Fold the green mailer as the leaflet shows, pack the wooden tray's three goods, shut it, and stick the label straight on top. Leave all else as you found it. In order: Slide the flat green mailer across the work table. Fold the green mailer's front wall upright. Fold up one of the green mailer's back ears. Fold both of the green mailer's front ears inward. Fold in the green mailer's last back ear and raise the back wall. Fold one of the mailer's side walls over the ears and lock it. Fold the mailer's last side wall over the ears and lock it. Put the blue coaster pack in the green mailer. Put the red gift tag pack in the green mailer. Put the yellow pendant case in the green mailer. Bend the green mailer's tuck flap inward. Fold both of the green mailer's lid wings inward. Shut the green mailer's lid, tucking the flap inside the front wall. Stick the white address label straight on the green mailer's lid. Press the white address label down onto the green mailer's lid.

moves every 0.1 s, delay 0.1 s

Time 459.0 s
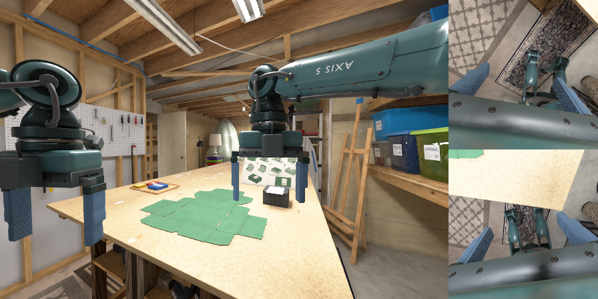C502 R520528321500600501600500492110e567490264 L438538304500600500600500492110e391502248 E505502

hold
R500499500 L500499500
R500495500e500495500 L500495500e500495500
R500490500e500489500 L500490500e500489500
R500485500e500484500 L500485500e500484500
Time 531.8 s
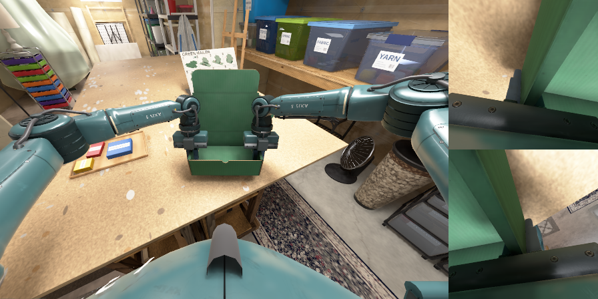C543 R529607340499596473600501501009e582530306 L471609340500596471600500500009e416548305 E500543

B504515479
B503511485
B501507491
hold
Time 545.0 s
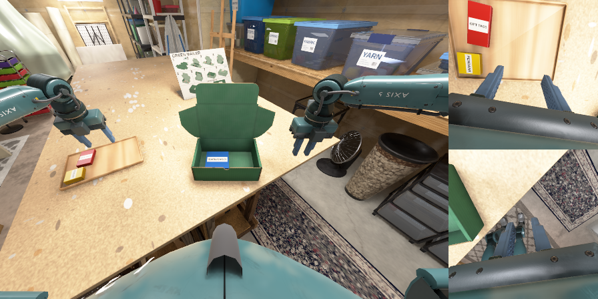C543 R563591341500600500600500500028e611520285 L378593354493598518592500539064e375541269 E500543

L440504508
L446509508
L455515507
L474520505
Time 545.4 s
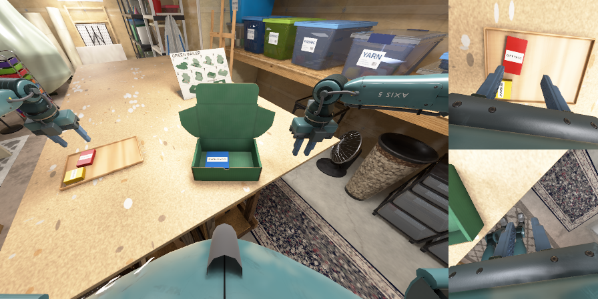C543 R563591341500600500600500500028e611520285 L354597356492598519592500539064e377542274 E500543

L492521502
L500514501
hold
hold
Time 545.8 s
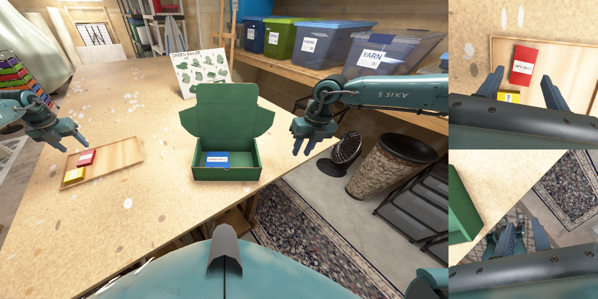C543 R563591341500600500600500500028e611520285 L352603357492598519592500539064e378545275 E500543

L501500500
L501503500
L500514500
L500525500
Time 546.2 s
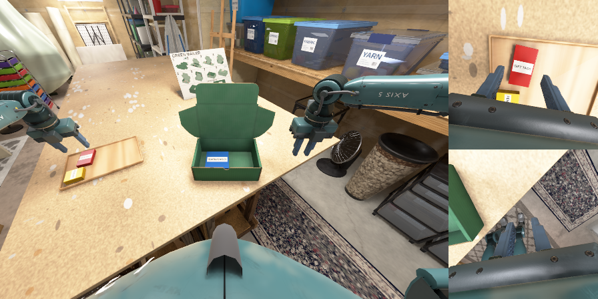C543 R563591341500600500600500500028e611520285 L352605357492598519592500539064e378546275 E500543

L500528501
L500525501
L500520500
L500514499
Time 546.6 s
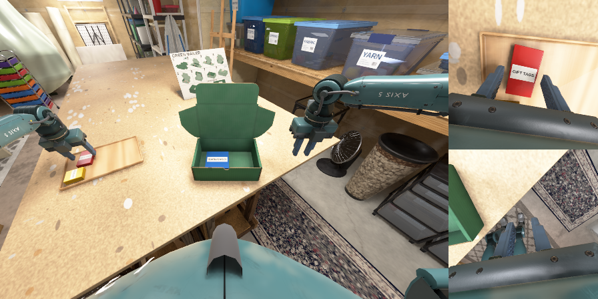C543 R563591341500600500600500500028e611520285 L352616357492598519592500539064e380550276 E500543

L500507500
hold
hold
L500499500500500500495
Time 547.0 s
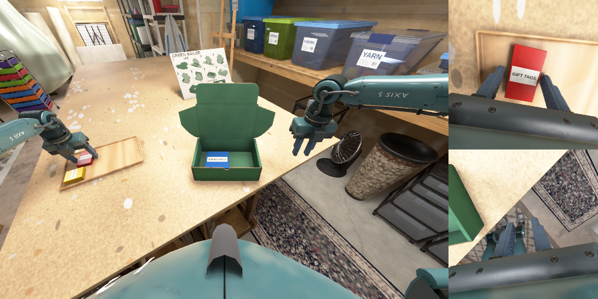C543 R563591341500600500600500500028e611520285 L352618357492598519592500539064e380551277 E500543

hold
L500500500500500500495
hold
L500500500500500500495
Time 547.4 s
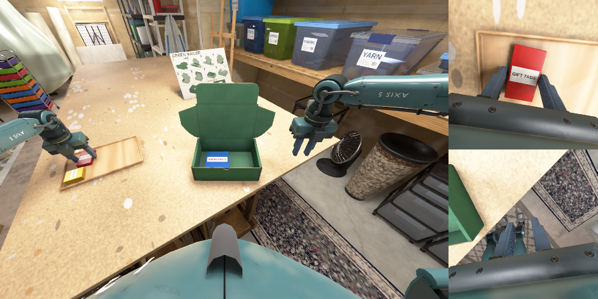C543 R563591341500600500600500500028e611520285 L352618357492598519592500539055e380551277 E500543

hold
L500500500500500500495
hold
L500500500500500500495
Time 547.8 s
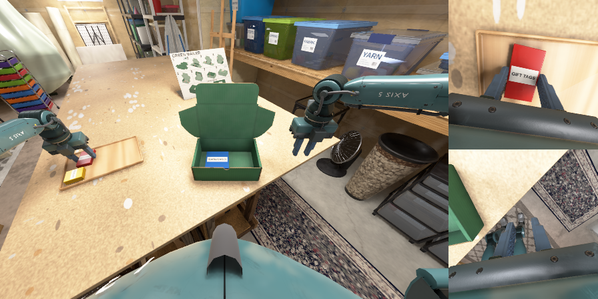C543 R563591341500600500600500500028e611520285 L352618357492598519592500539049e380551277 E500543

hold
L500500500500500500505
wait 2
L500487500
L501471499
L507456499
L516450498500501500500e491477490
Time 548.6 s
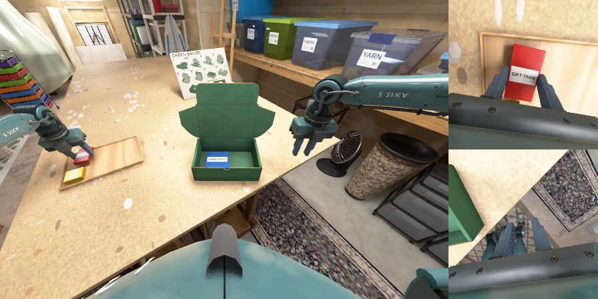C543 R563591341500600500600500500028e611520285 L353609357492598519592500539049e378546274 E500543

L534460495500503500500
L550478492500505500500
L559490492500506500500
L561495492500506499500
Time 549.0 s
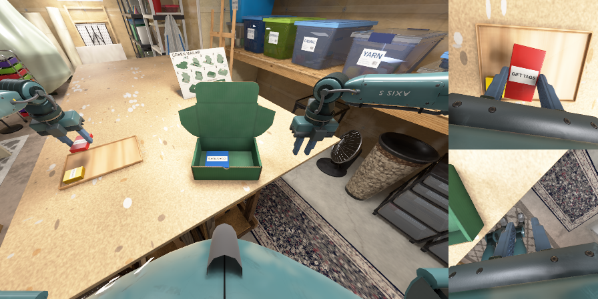C543 R563590341500600500600500500028e611520285 L370594355492598520594500534049e374540268 E500543

L562497493499506499500
L563497493499506499500
L562497492500506500500
L562497492500506500500
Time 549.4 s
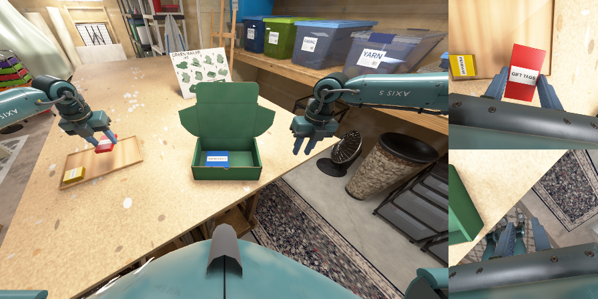C543 R563590341500600500600500500028e611520285 L397592351494598520597500526049e375540270 E500543

L562497492500507499500e511495517
L562497492500507499500
L562497493500506499500
L563497495500506500500
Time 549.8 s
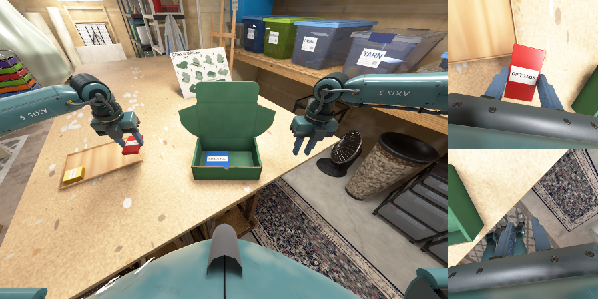C543 R563590341500600500600500500028e611520285 L424590348497598521599500516049e381538279 E500543

L562498499500506500500
L562498502499506500500
L562499505499506499500
L562500507500506499500
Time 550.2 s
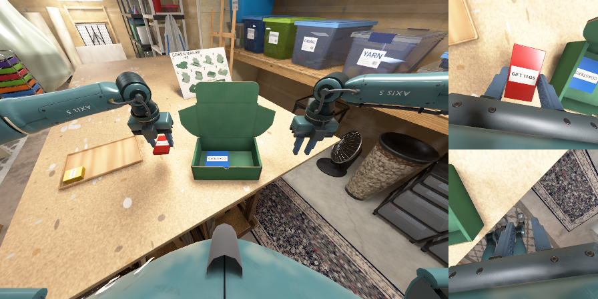C543 R563590341500600500600500500028e611520285 L452589348498598520600500507049e395538293 E500543

L562500507501505500500
L561500507501503500500
L556501507e545497520
L549502506e544497516
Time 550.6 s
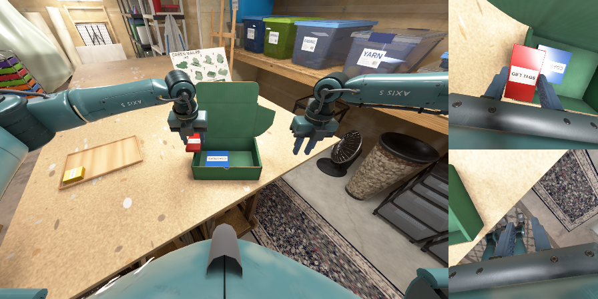C543 R563590341500600500600500500028e611519285 L479590352500598521600500501049e416537305 E500543

L534508504
L519515502
L508524501
L501534500
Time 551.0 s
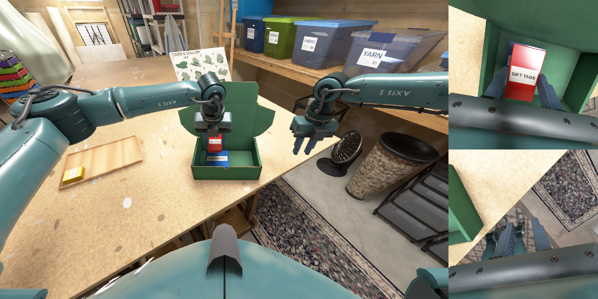C543 R563590341500600500600500500028e611519285 L491593353500598521600500501049e424538308 E500543

L499535501
L500532501
L500524500
L500517500500500500511
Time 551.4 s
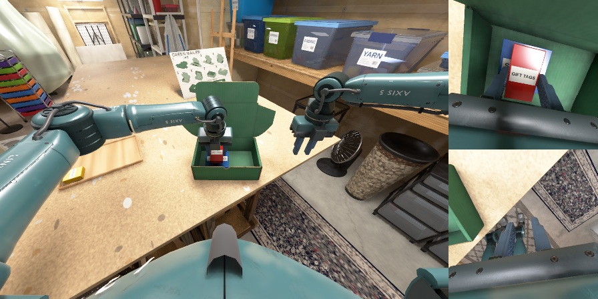C543 R563590341500600500600500500028e611519285 L492609353500598521600500501049e426547308 E500543

L500509499
hold
L500500500
hold
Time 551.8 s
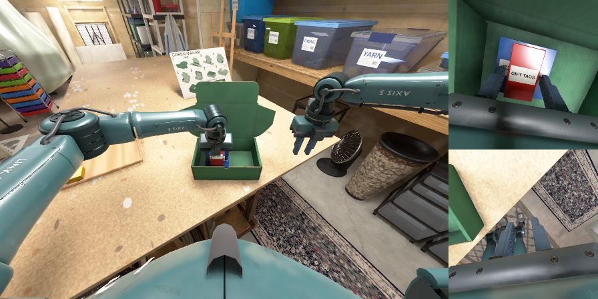C543 R563590341500600500600500500028e611520285 L492612353500598521600500501060e426548308 E500543

hold
L499472500
L496445499
L482442497500495499500
L464455495499489499505
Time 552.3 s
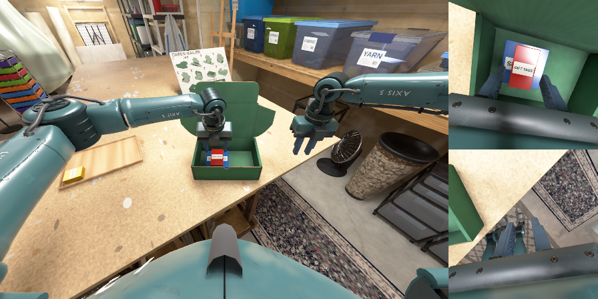C543 R563590341500600500600500500028e611520285 L488595353500598521600499504060e421539307 E500543

L448475494498478498500
L439492493497468496500
L435501493497463496500
L436503492497463496500
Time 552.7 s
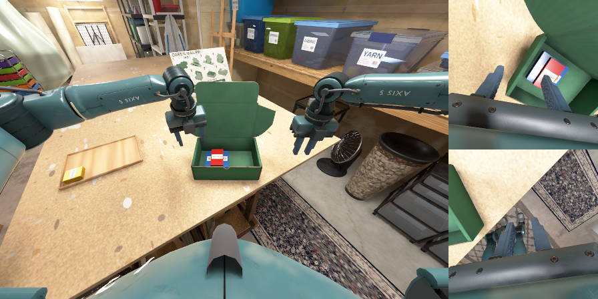C543 R563590341500600500600500500028e612520285 L463588350496599517589495546065e403537299 E500543

L436503492497464496500
L435503492497464497500
L434503491497463497500
L436503491498464496500
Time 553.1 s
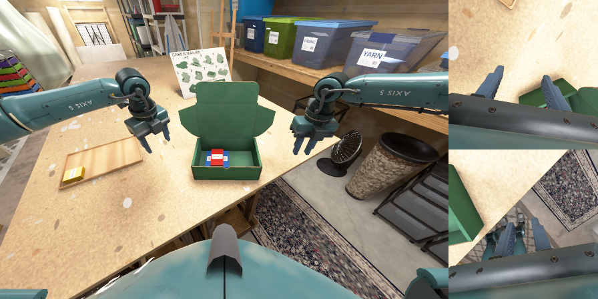C543 R563590341500600500600500500028e612520285 L435589346495599510550494586065e386539285 E500543

L435503491498463496500e473498467
L436502491497464497500e478497470
L437502491497464497500
L436503490497463496500
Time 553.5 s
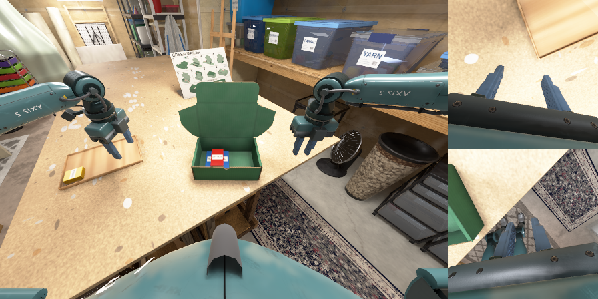C543 R563590341500600500600500500028e611520285 L410591342496600504503496600065e378539275 E500543

L435502490498464496500
L435502490498468497500
L435503491498480499500
L438504491
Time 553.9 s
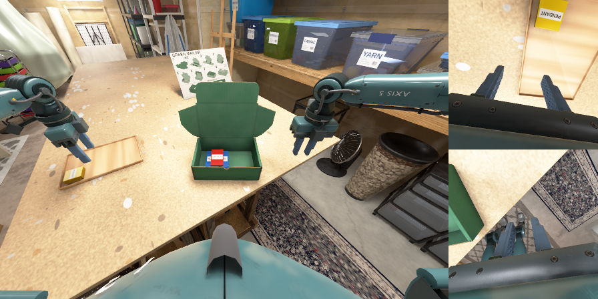C543 R563590341500600500600500500028e612520285 L377592337501600500452501588065e371540262 E500543

L444510492
L454516493
L474521497
L491523499
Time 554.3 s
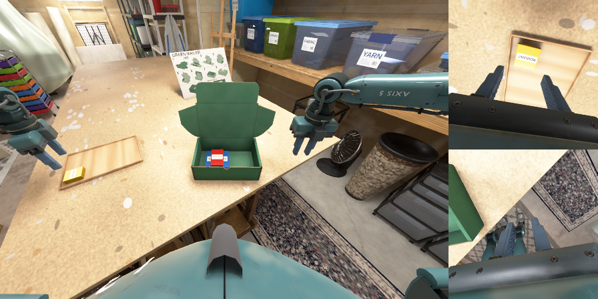C543 R563590341500600500600500500028e612520285 L358599333500600499452501588065e370542260 E500543

L500515501501500500500
hold
L500500500
hold
L500501500
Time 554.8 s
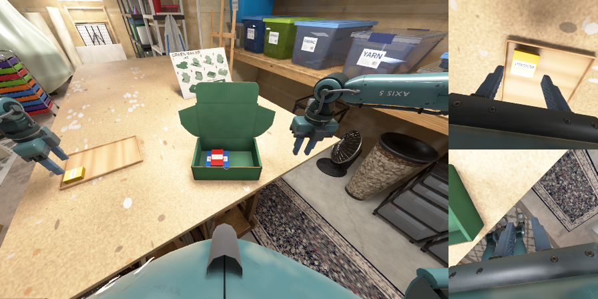C543 R563590341500600500600500500028e611520285 L357602333500600500452500588065e370543259 E500543

L501510502
L501519504
L501523504
L500522501
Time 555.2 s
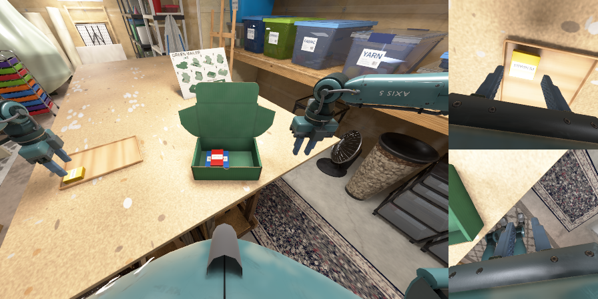C543 R563590341500600500600500500028e611520285 L358608335500600500452500588065e371545261 E500543

L500517500
L500511500
L499507503
L498505505
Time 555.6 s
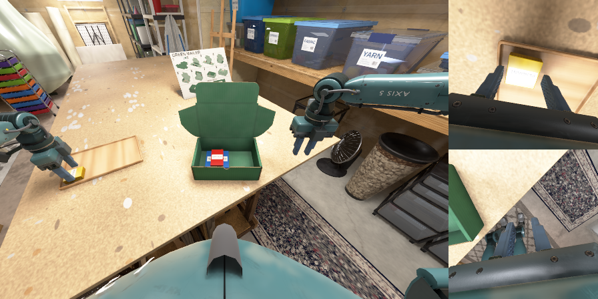C543 R563590341500600500600500500028e611520285 L358615335500600500452500588065e372547262 E500543

L498506504e502499508
L498507502
L499504501
hold
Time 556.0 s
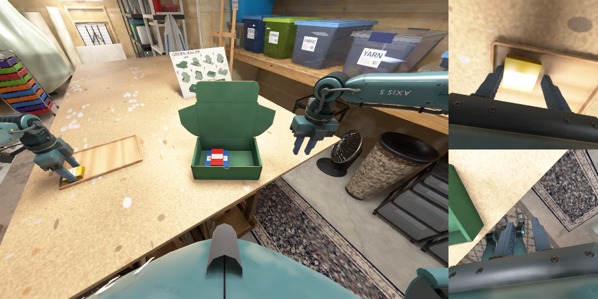C543 R563589341500600500600500500028e611519285 L357616336500600500452500588065e372546264 E500543

hold
L501500500500500500495
hold
L500500500500500500495
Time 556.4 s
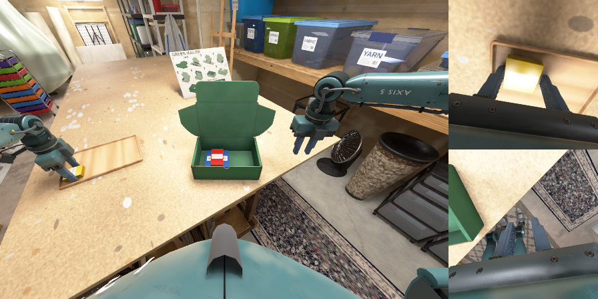C543 R563589341500600500600500500028e611519285 L357617336500600500452500588060e372546264 E500543

hold
L500500500500500500495
hold
hold
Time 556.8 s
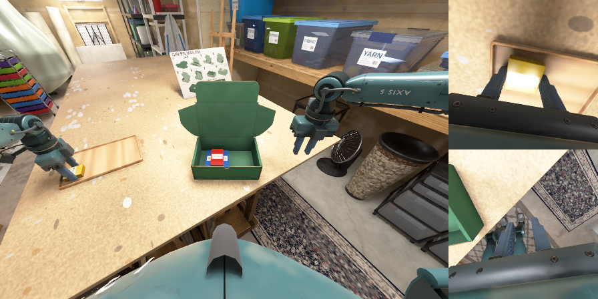C543 R563589341500600500600500500028e611519285 L357617336500600500452500588054e372546264 E500543

L500500500500500500495
hold
L500500500500500500505
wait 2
L500486500
L501471500
L507456500
L517449501
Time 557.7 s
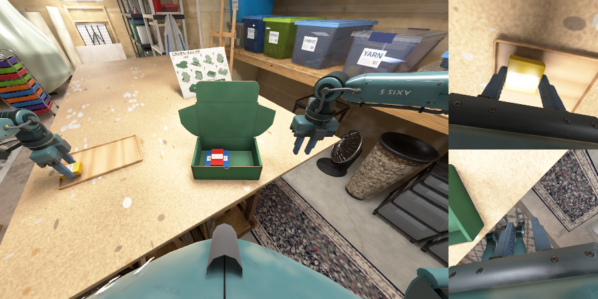C543 R563589341500600500600500500028e612519285 L358608336500600500452500588054e372543262 E500543

L536461504499503500500
L553479506499506500500
L563490508500507500500
L564494508500507500500
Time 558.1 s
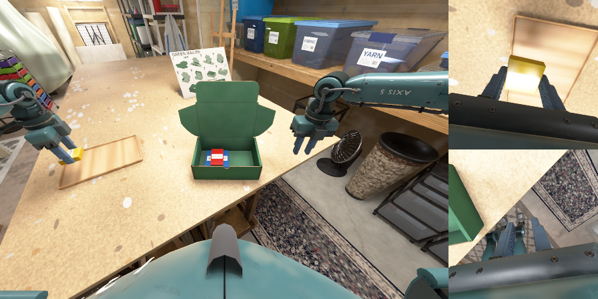C543 R563589341500600500600500500028e611519285 L375593338500600500457500590054e372540264 E500543

L565496507500507500500
L564497507500507499500e512496522
L563497507500507499500e515496526
L564496507500507499500e519497529
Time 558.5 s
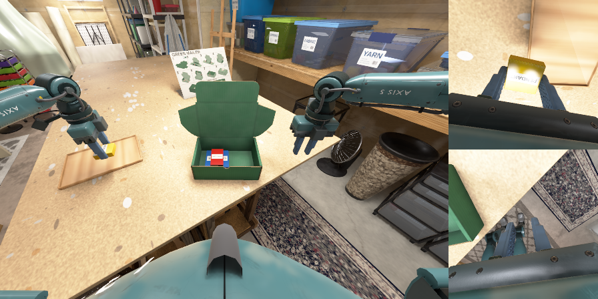C543 R563590341500600500600500500028e611520285 L404592342500600500467500594054e377540273 E500543

L564496507500507500500e521498529
L563496507500507500500e526497532
L563497507500507499500
L564498506500507499500
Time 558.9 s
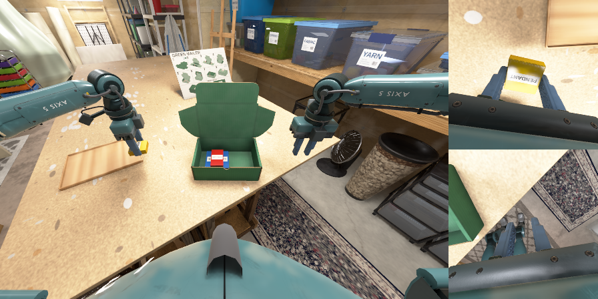C543 R563591341500600500600500500028e611520285 L432591345500600500477500597054e388539287 E500543

L564499506500507500500
L564499505500507500500
L563499505500507500500
L563499505500507499500
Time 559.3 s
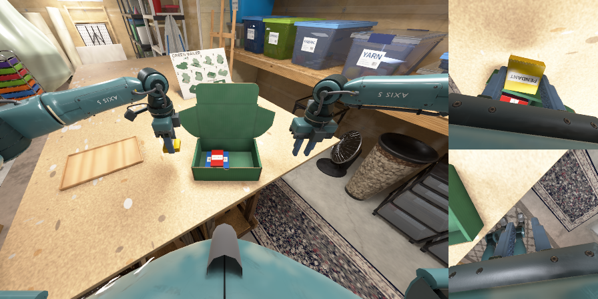C543 R563591341500600500600500500028e611520285 L460591348500600499488501599054e406539301 E500543

L564500504501506499500
L565500504501506500500
L564500504500505500500
L563500504500503500500
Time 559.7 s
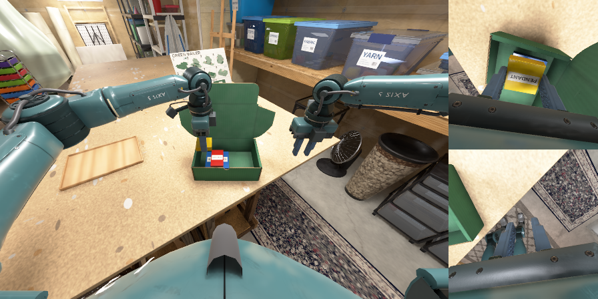C543 R563591341500600500600500500028e611520285 L489591350500600500497500600054e430539309 E500543

L558500504
L550502504
L534508503501500499500
L520515502
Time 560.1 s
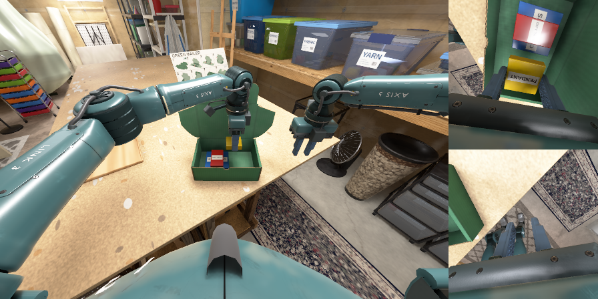C543 R563591341500600500600500500028e611520285 L513592352500600499499501600054e452540310 E500543

L508523502
L501530501
L499533500
L499533500
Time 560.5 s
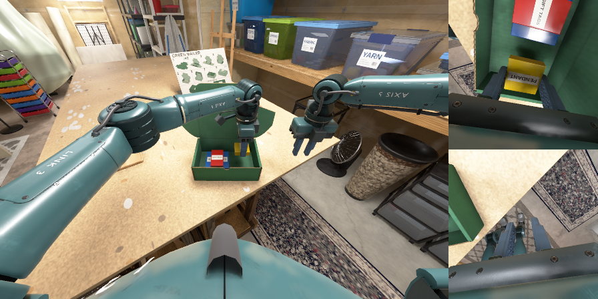C543 R563591341500600500600500500028e611520285 L516603352500600500499500600054e455546309 E500543

L500531501
L501527500
L500520500
L499515500500500500512
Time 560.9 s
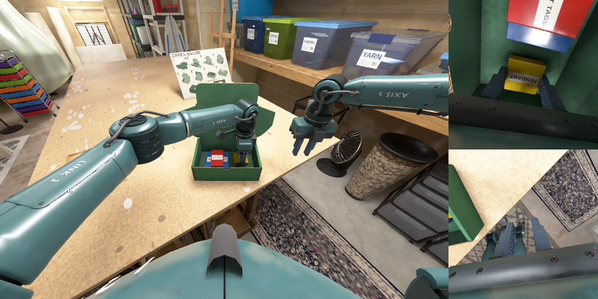C543 R563591341500600500600500500028e611520285 L516616352500600500499500600054e456552308 E500543

L500507500
L500502500
L500500500
hold
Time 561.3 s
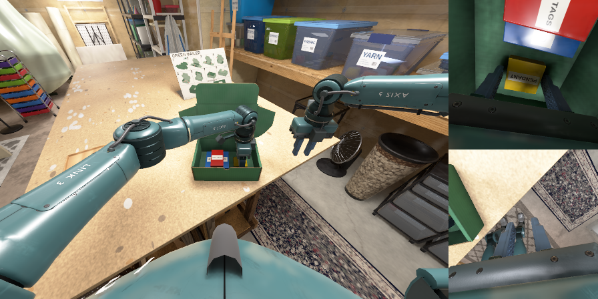C543 R563591341500600500600500500028e611520285 L516619352500600500499500600066e456553308 E500543

hold
L500480500
L500459500
L500452500
L498453499
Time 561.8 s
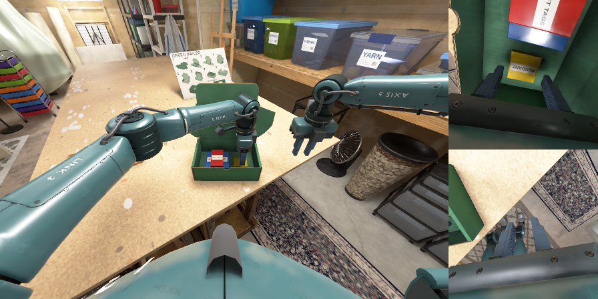C543 R563591341500600500600500500028e611520285 L516605352500600500499500600066e455546309 E500543

L491456497
L482461495500500500495
L470475492
L460488488498496499495
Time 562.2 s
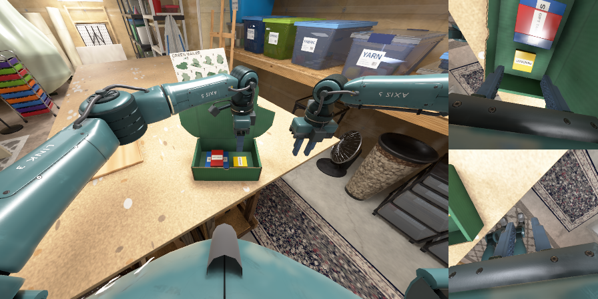C543 R563591341500600500600500500028e611520285 L508588350500600501499499600061e444538310 E500543

L455496487492482495495
R498498500499502501507 L454499487486467491495
R489491502497512503500 L454500487483460490495
R479484505495522505500 L455499487481459490495
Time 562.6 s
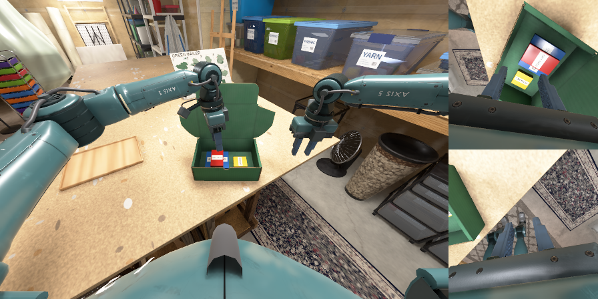C543 R561589341498600498600502492035e610520286 L488587344515598487459518590051e420541307 E500543

R475480507494527506500 L454499487480460491495e447509479
R476480508493528506500 L454498487479461492495e450509475
R479479512493528506500 L456491491478461493495e456507474
R482479516494528507500e487495508 L459485496477462493495
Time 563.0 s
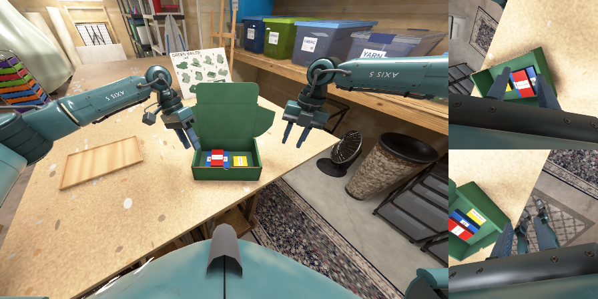C543 R552581344488599492590507457035e606518289 L471586339537590475425545549041e403544299 E500543

R488480520494528507500 L465475505475462493494
R492481524494527506500 L474467513474464493500
R495484526494527507500 L485465520473465494500
R496484528494527507500 L496465526473466494500
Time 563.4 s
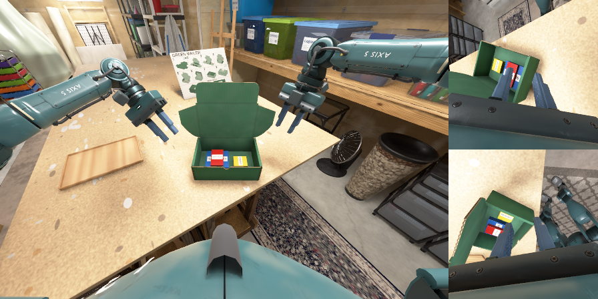C543 R547571355472595490559509420035e599516294 L457571344565571473424559474035e392543290 E500543

R497483528494528506500 L507467530471466493500
R497484527494528506500 L515471533470467492500
R497485525494525506500 L519473534469468492500
R497486522495522505500 L519474533469470492500
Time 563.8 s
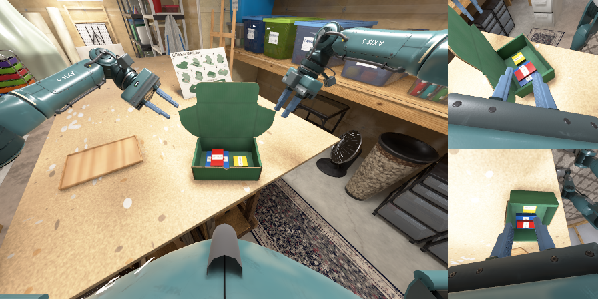C543 R545564365461592494525505403035e594517298 L461559356582554481453545424035e396541294 E500543

R497489517497518504500e491497504 L518476531471472491500
R498493512498512503500e493497503 L516479527474476491500
R500496506499506501500 L512483521479482493500
L509488515485487495500
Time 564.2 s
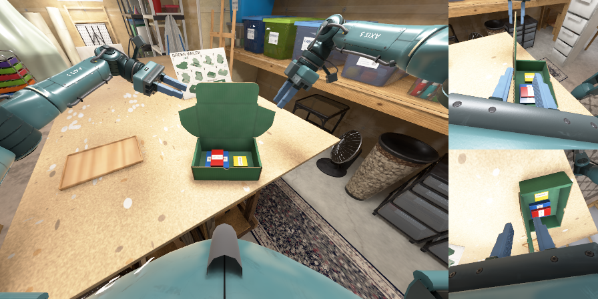C543 R544560372455589499501500400035e589517300 L468549370593536497494507400035e402540299 E500543

L504494508492493497500
R500500500
L500500500
hold
R499502500500500500490 L503501499500500500490
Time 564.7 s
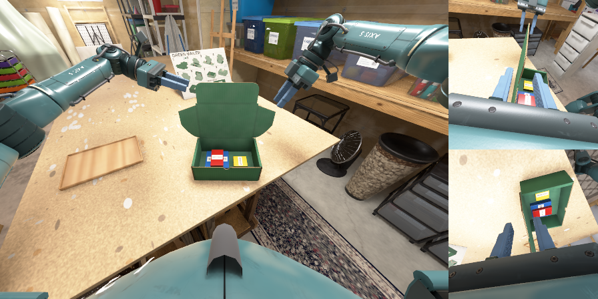C543 R544560372455589500501500400035e589516300 L469547372594534501501500400035e403540299 E500543

R493513499 L514505498501500500500
R487525498 L525510498
R485530498501500500500 L531512498
R485528498501500500475 L529511498501500501475
